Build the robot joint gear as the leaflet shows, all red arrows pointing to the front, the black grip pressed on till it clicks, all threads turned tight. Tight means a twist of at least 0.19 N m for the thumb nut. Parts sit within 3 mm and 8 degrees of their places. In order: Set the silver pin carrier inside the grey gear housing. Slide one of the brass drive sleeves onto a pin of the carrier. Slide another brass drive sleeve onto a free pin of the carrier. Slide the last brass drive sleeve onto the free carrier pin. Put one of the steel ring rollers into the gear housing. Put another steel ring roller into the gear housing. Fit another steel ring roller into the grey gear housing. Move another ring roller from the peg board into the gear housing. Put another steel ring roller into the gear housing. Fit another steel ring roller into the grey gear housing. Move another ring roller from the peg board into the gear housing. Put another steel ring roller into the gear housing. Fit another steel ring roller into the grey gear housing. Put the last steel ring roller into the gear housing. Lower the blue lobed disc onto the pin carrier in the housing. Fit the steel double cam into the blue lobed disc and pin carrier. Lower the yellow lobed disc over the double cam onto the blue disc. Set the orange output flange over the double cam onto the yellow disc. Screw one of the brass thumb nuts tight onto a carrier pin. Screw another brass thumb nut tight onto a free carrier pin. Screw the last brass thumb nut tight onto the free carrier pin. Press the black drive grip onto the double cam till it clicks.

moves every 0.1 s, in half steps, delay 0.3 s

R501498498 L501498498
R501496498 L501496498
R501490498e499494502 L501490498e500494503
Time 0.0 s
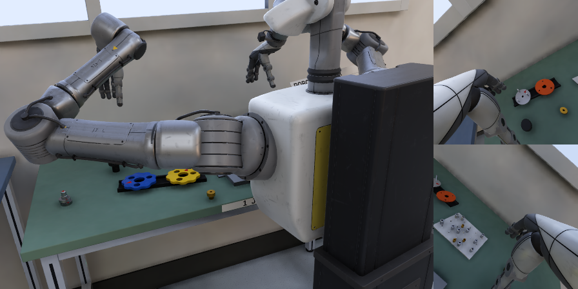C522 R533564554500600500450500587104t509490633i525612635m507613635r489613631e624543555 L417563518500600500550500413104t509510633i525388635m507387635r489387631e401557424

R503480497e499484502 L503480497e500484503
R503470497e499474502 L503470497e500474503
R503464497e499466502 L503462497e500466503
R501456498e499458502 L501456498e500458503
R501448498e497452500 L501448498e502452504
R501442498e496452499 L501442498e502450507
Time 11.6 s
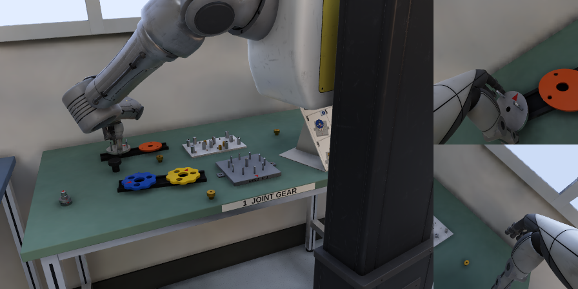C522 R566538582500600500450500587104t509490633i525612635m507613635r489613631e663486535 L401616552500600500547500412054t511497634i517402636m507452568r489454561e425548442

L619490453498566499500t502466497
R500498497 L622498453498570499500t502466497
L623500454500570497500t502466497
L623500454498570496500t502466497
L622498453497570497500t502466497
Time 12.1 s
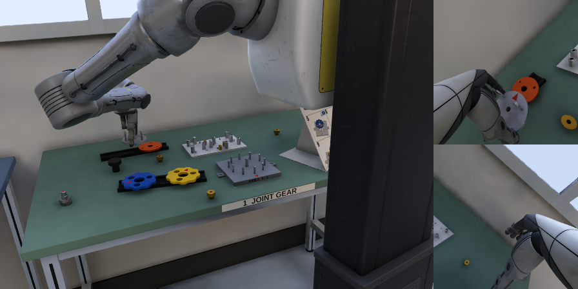C522 R566538582500600500450500587104t509490633i525612635m507613635r489613631e663486535 L422606544499600501509501400054t511497634i517402636m507452568r489453561e416542431

L622498453498570499500t502466497
L623498454500568497500t502466497
L623498454498568496500t502466497
L625498453497570497500t502466497
L623498454498570499500t502466497
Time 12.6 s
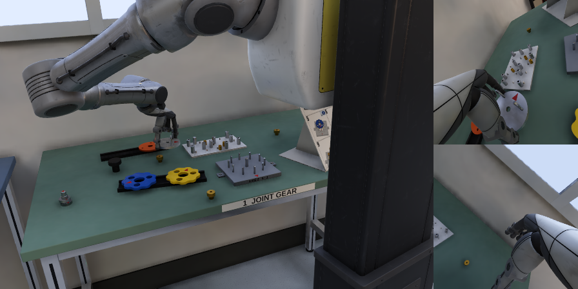C522 R566538582500600500450500587104t509490633i525612635m507613635r489613631e663486535 L453606532499600501448500414054t511497634i517402636m507452568r489453561e412535430

L623498454498570499500t502466497
L623498454498570499500t502466497
L623498454498568499500t502466497
L621500454498568499500t502466497
L614504456498564499500t502466497
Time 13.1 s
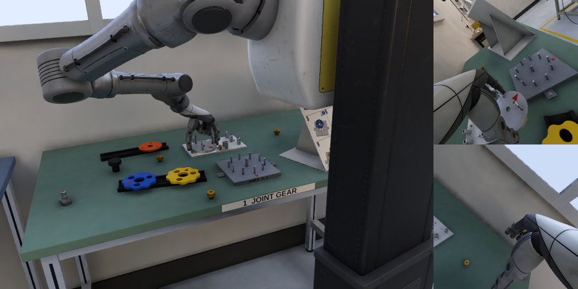C522 R566538582500600500450500587104t509490633i525612635m507613635r489613631e663486535 L485606520499600501408500460054t511497634i517402636m507452568r489453561e415531442

L586516468500548500500t502466497
L553526479500530500500t502466497e541514542
L523520488498514499500t502466497
Lt502466497
Lt502466497
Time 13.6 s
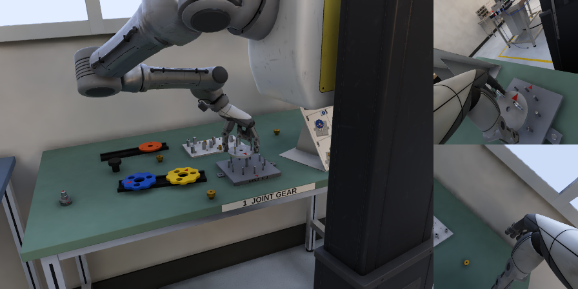C522 R566538582500600500450500587104t509490633i525612635m507613635r489613631e663486535 L514608510499600501401499515054t511497634i517402636m507452568r489453561e427534460

Lt502466497
Lt502466497
L500498500497494500500t502466497
L499498502494488501500t502466497
Lt502466497
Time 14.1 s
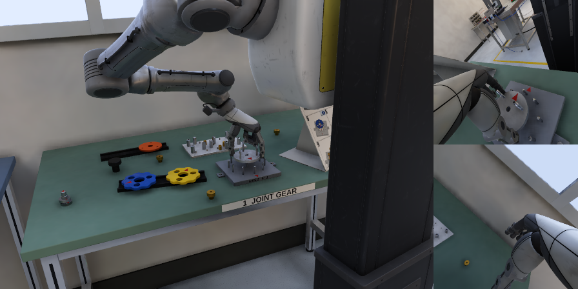C522 R566538582500600500450500587104t509490633i525612635m507613635r489613631e663486535 L517611509500600500402500521054t511497634i517402636m507452568r489453561e430535462

Lt502466497
L498498496t502466497
Lt502466497
Lt502466497
Lt502466497
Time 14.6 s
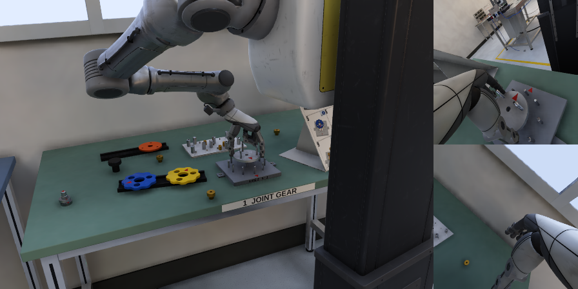C522 R566538582500600500450500587104t509490633i525612635m507613635r489613631e663486535 L517611509500600497401500516054t511497634i517402636m507452568r489453561e430535462

L500502497t502466497
L498512499t502466497
L498520499500498500500t502466497
L500524497t502466497
L500522497t502466497
L500522497t502466497
L500516497t502466497
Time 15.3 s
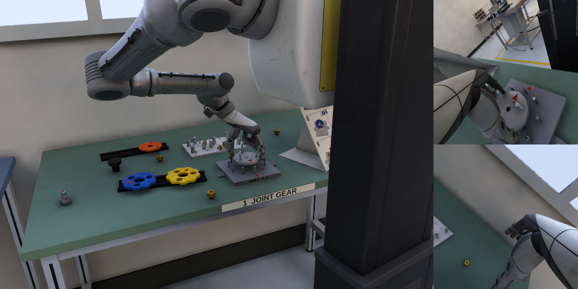C522 R566538582500600500450500587104t509490633i525612635m507613635r489613631e663486535 L516614509500600497401500515054t511497634i517402636m507452568r489453561e431536462

Lt502466497
L500500497t502466497
Lt502466497
Lt502466497
Lt501483500i501517500
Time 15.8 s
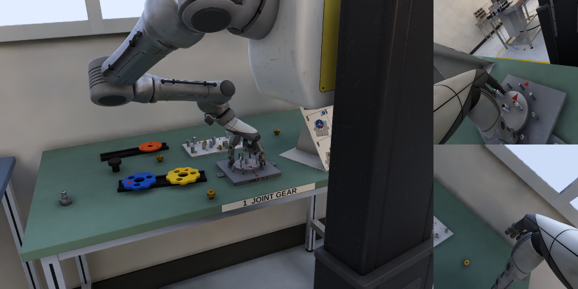C522 R566538582500600500450500587104t509490633i525612635m507613635r489613631e663486535 L517619509500600497401500515054t511497634i517402636m507452568r489453561e432539461

L500496497t500499500i500500501
Lt500501500i500499500
L500498497
Li500500499
L500498497t500501500i500499500
L500496497t499504500i500495500m500500501
L500494497t499506500i500493500m500501506r500502505
